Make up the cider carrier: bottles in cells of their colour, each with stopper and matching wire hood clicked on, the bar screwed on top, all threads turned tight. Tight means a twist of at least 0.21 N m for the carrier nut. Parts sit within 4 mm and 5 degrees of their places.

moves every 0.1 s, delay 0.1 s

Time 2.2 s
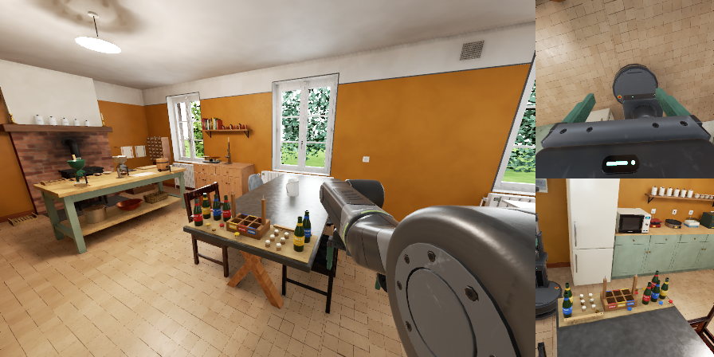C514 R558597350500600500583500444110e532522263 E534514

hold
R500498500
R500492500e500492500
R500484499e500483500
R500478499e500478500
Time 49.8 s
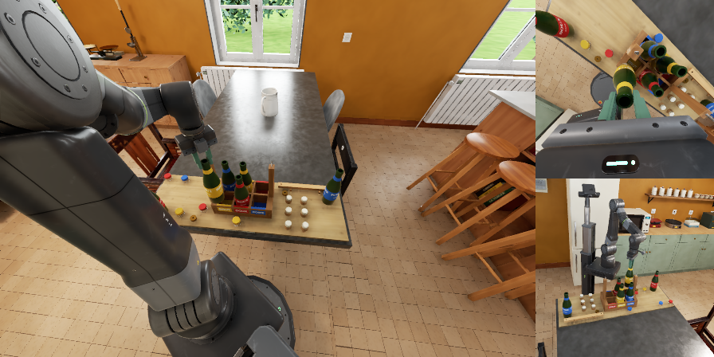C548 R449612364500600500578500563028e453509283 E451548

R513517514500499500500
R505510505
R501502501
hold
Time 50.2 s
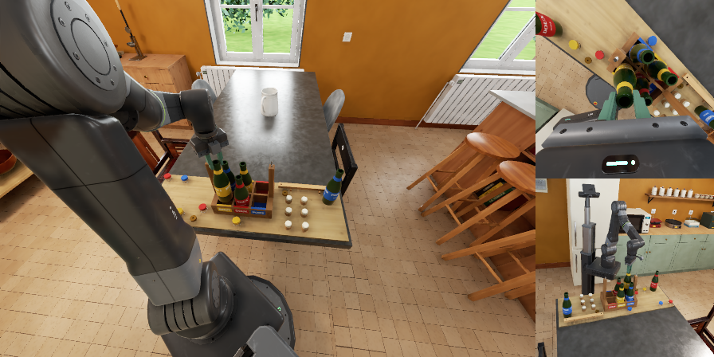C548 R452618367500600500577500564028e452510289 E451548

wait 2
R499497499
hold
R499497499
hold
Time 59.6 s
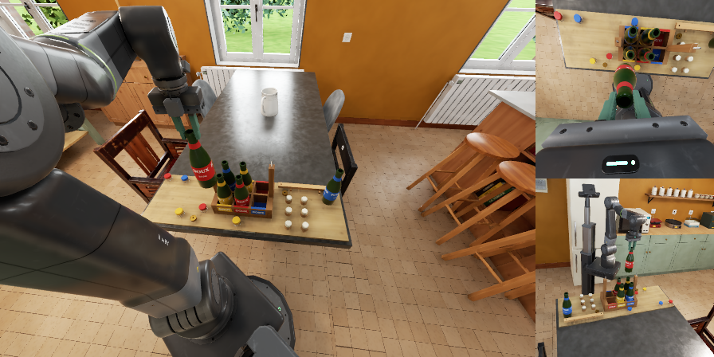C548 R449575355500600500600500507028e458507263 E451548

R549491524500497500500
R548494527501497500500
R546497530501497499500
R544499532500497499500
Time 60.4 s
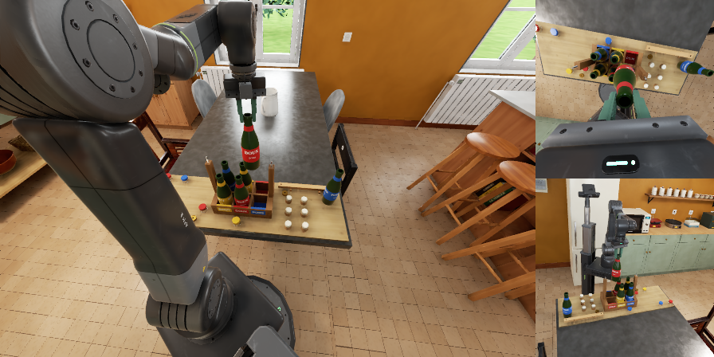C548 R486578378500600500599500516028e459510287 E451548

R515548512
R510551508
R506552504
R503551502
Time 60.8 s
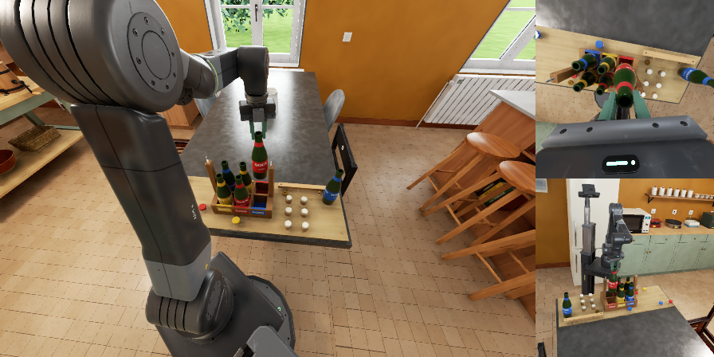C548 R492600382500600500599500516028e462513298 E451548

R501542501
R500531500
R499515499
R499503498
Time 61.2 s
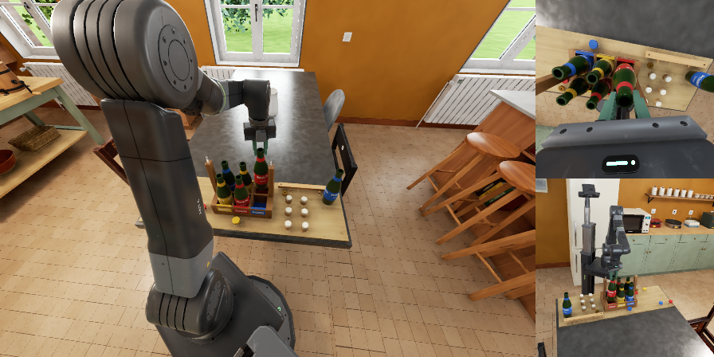C548 R493617383500600500599500516028e464516305 E451548

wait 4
R499497499
hold
hold
R499497499
hold
hold
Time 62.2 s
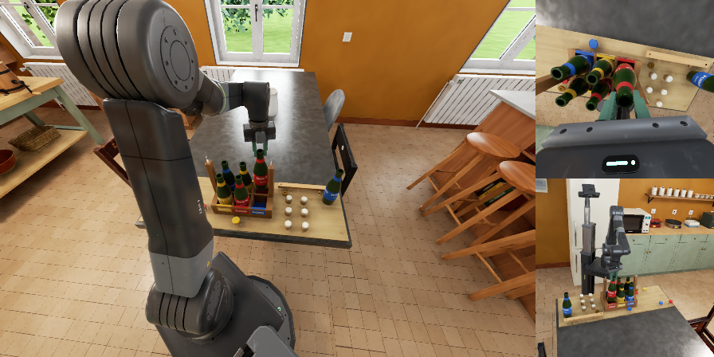C548 R492618383500600500599500516028e464516306 E451548

R499504499
R499512499
R499517499
R500519499
R500523499
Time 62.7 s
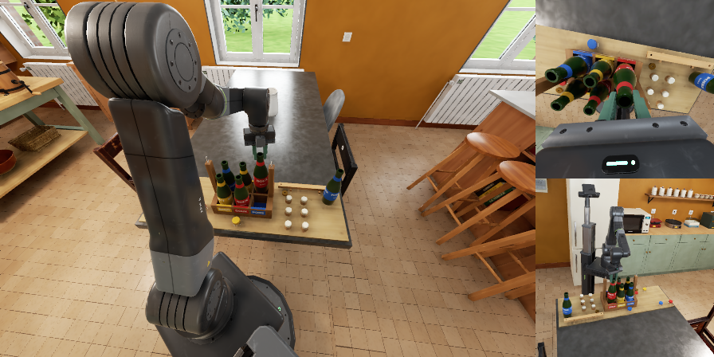C548 R492624383500600500599500516028e464517310 E451548

R500527498
R499522498
R499515499
R499506499
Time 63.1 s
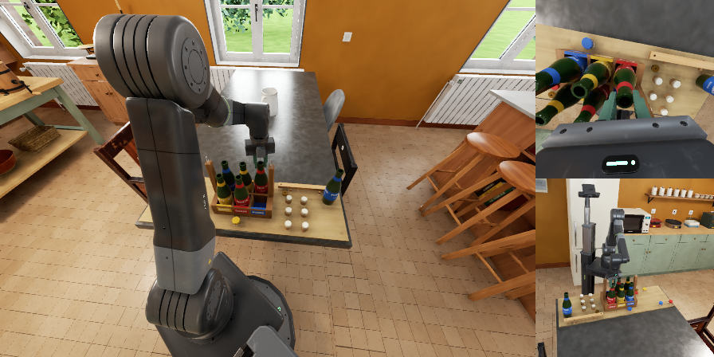C548 R492636383500600500599500516028e465520315 E451548

hold
hold
hold
R500501499500500500528
hold
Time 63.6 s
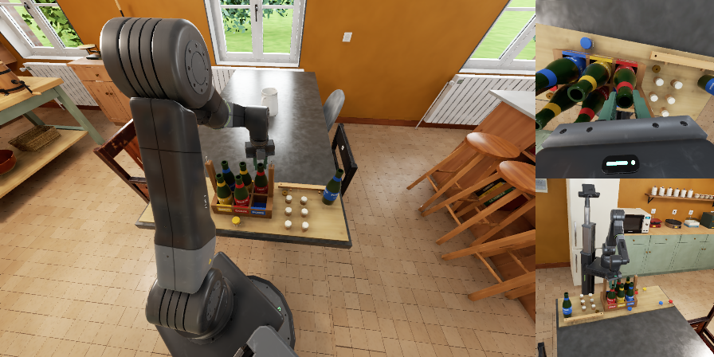C548 R492636383500600500599500516028e465520316 E451548

hold
hold
hold
hold
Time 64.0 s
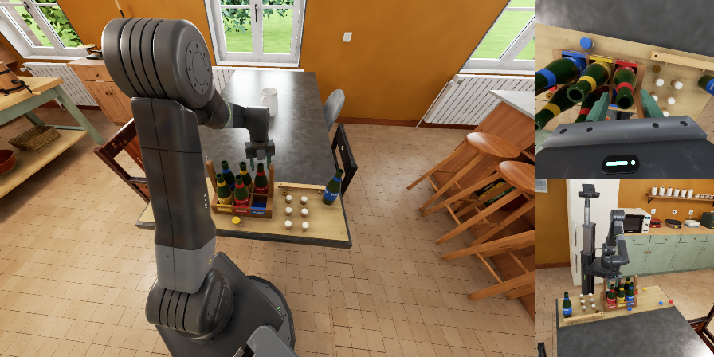C548 R492637383500600500599500516056e465521316 E451548

hold
hold
R500486499
R502472499
R512468499500501500500
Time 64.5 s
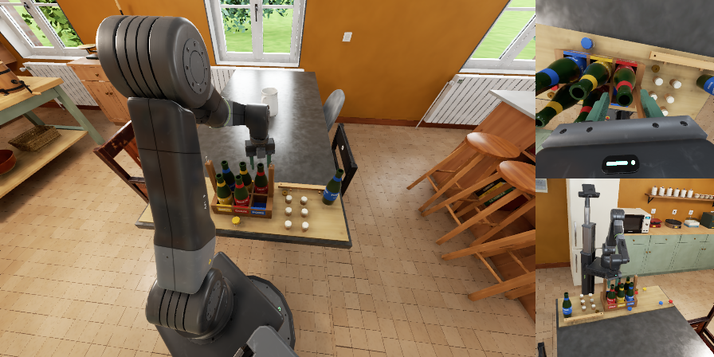C548 R493631383500600500599500516056e465519313 E451548

R524471500500502500500
R535476501500503500500
R543480501500504500500
R547484500500505500500
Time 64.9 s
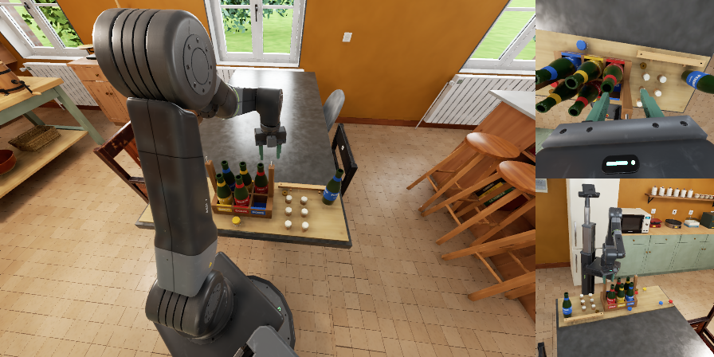C548 R507620384500600500599500512056e470519311 E451548

R548487499500505500500
R548490496500505500500
R548493494500505499500
R548498493500505499500
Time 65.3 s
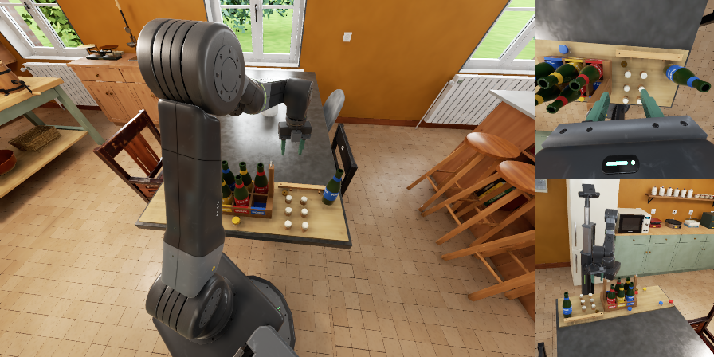C548 R526616383499600500600501505056e477521313 E451548

R548503493500504499500
R549507493500504500500
R548510493500505500500
R547512494500505499500
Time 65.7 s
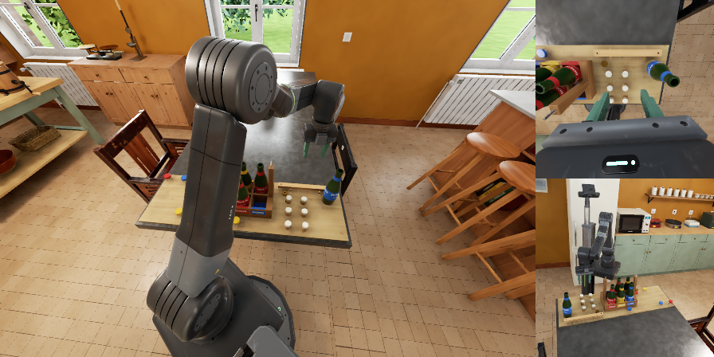C548 R548618381499600500600501498056e488526316 E451548

R546513495500505499500
R545516495500504499500
R542518495500503499500
R531519496
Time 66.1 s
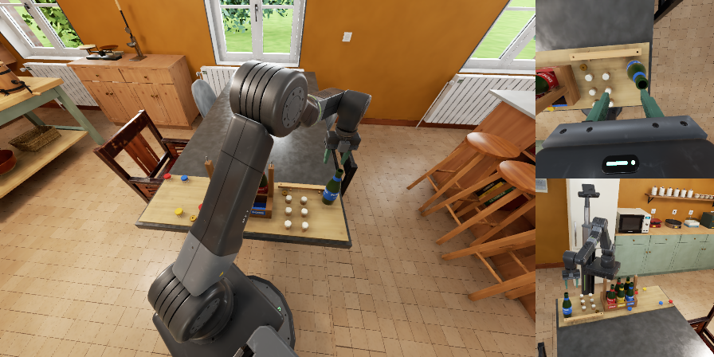C548 R568625379500600500600500492056e500534321 E451548

R519518498
R508510499
hold
hold
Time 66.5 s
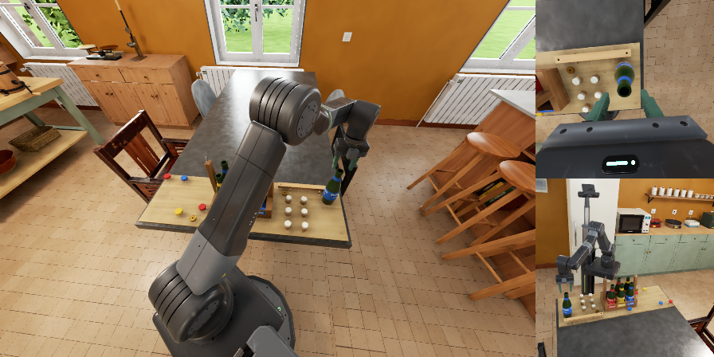C548 R576631378500600500600500491056e507540324 E451548

R498500500
R499502500
R499509501
R498517501
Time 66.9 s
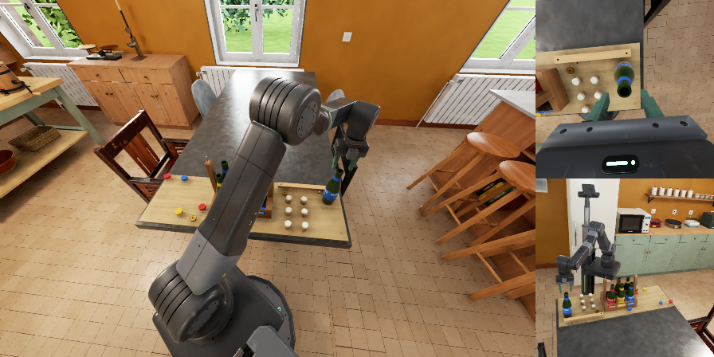C548 R576632378500600500600500491056e507541324 E451548

R498520501
R499516500
R499509499
hold
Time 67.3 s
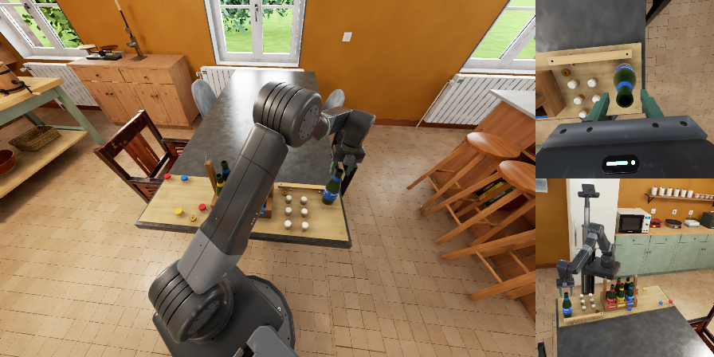C548 R576640378500600500600500491056e509543326 E451548

hold
R499499500500500500460
hold
hold
hold
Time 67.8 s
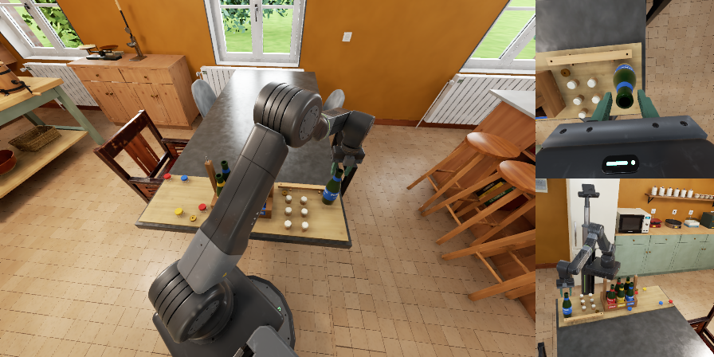C548 R576640379500600500600500491035e509543326 E451548

hold
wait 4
R499483499
R497468499
R489461495
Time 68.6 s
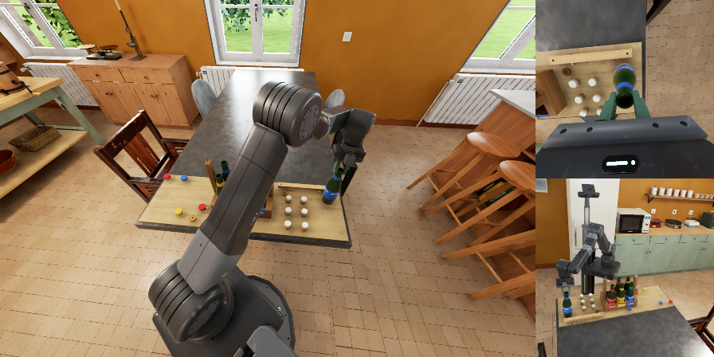C548 R575634378500600499600500491028e507541324 E451548

R477464490501502500500
R465469485501506500500
R457475481500510500500
R452479479500513500500
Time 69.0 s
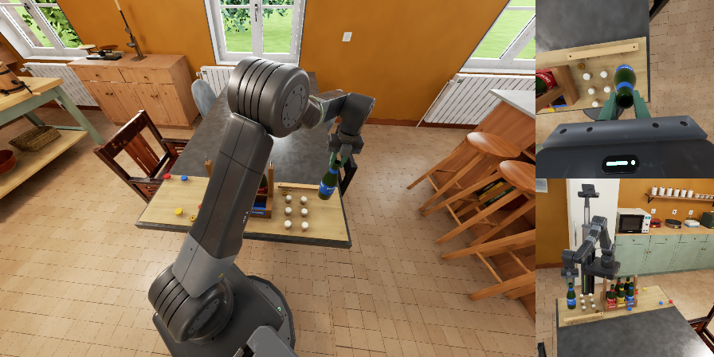C548 R564623373500600500599500484028e500532318 E451548

R451482479500513500500
R451483479500513500500
R451483480500513500500
R451483481500513500500
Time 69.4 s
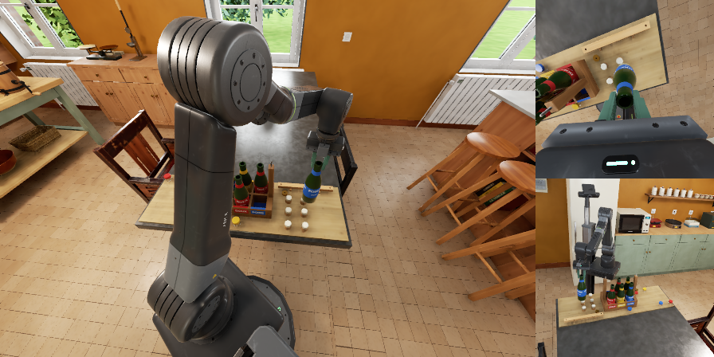C548 R543616364500600500594500465028e485520306 E451548

R450483482500514501500
R449483483500514501500
R449484484500513500500
R449485486500513500500
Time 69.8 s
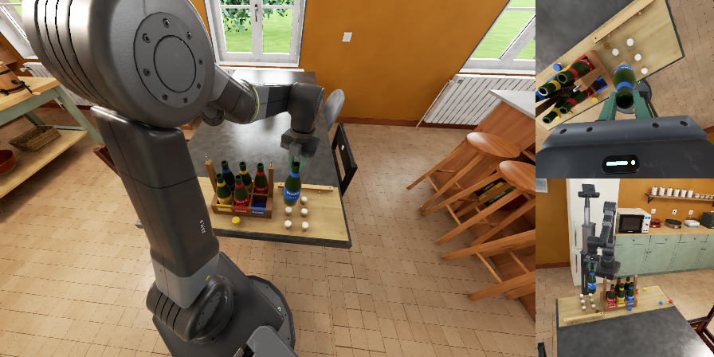C548 R522609356500600500584500446028e471512292 E451548

R449487490500513500500
R452492498500512500500
R457499507500511500500
R466509519500511501500
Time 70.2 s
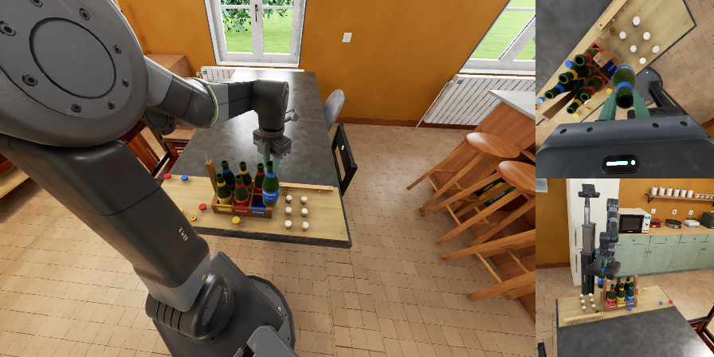C548 R499607354500600500571500430028e461508279 E451548

R474518527500510501500
R483523525500506500500
R490522516
R496512506500501500500
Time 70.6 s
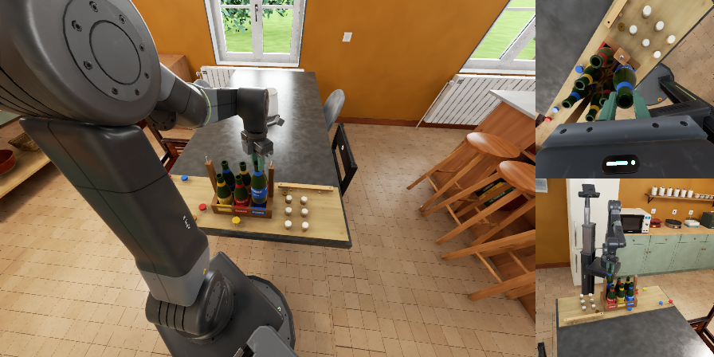C548 R491615363500600500564500423028e461510287 E451548

hold
R500497499
hold
R500499500
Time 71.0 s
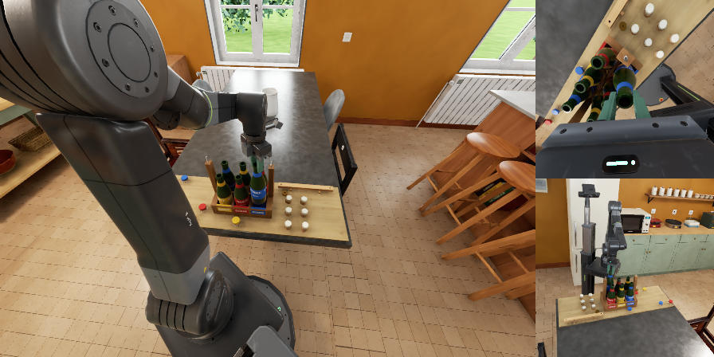C548 R490617364500600500563500423028e461510290 E451548

R500505499
R501512498
R500516498
R500518499
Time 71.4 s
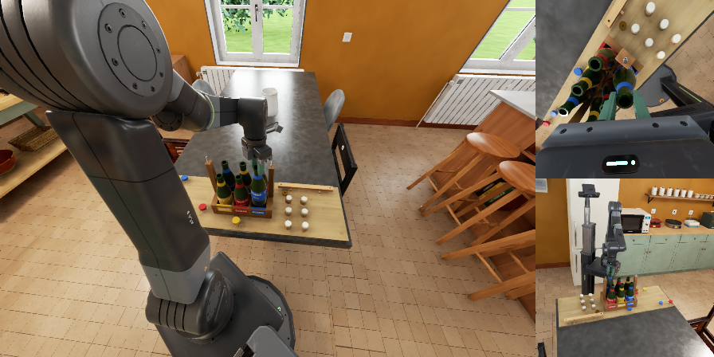C548 R491623364500600500563500423028e462511293 E451548

R499524499
R499527499
R499522499
R500515499
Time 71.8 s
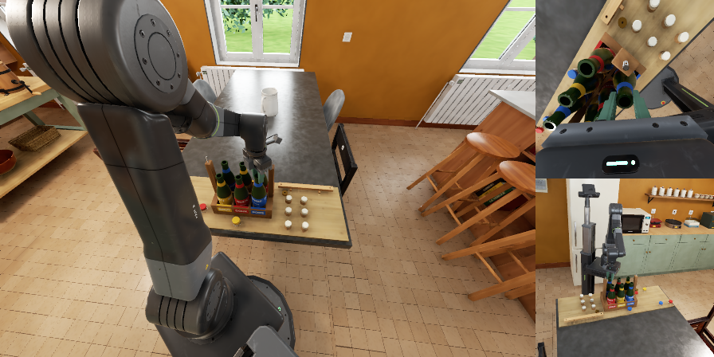C548 R491634364500600500563500423028e463513299 E451548

R500507498
R499500498
hold
hold
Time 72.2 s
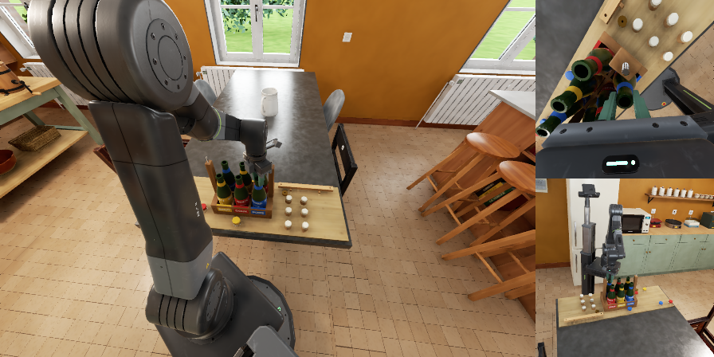C548 R491637364500600501563500423028e463514302 E451548

R500502499499500500528
hold
hold
R499501498
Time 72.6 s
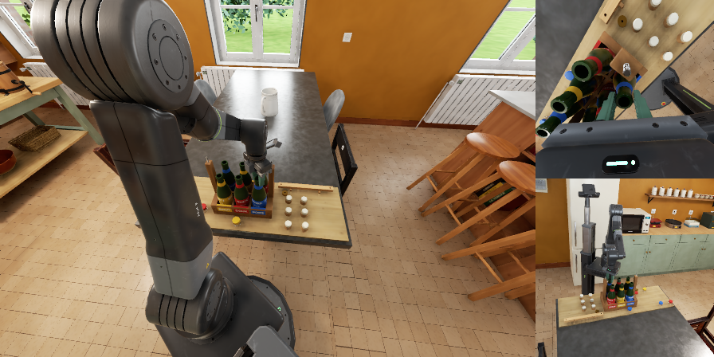C548 R491637364500600500563500423042e463514302 E451548

hold
hold
hold
hold
R500485499
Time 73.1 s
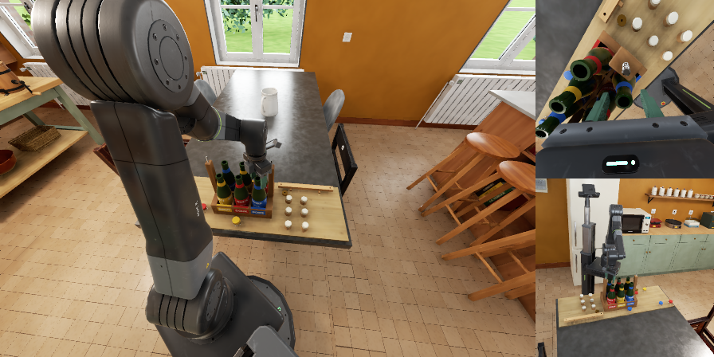C548 R490637364500600500563500423056e463514302 E451548

R502471498500499500492
R509469493500497500500
R518477487500494500500
R529488481500490500500
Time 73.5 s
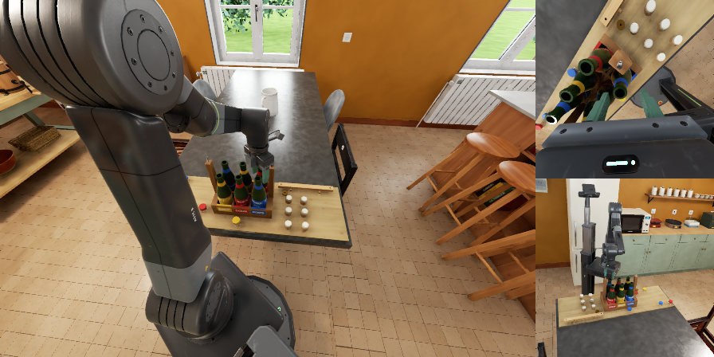C548 R494627362500600500566500425050e463512296 E451548

R538498477500486500500
R541512479500485500500
R541523484500485500500
R539532490500485499500
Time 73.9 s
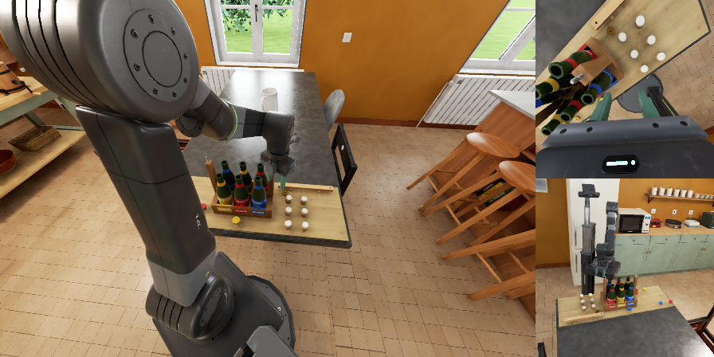C548 R512630353499600500582501442048e470512295 E451548

R537536495500484499500
R534539499500484499500
R533539502500485499500
R532539506500485499500
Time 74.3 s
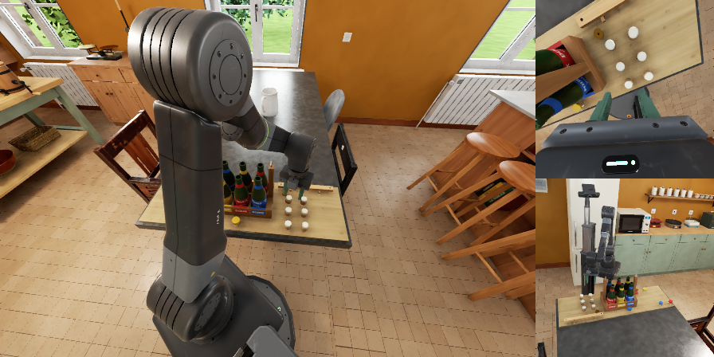C548 R526645352499600500592501461048e480518305 E451548

R531540509500485499500
R528542510500485499500
R523542509500485499500
R514537506501490500500
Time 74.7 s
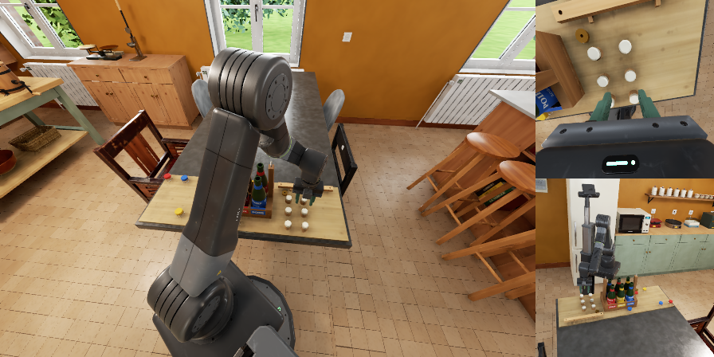C548 R541665356500600499599500486048e496533322 E451548

R507528503501495500500
R502515500
hold
hold
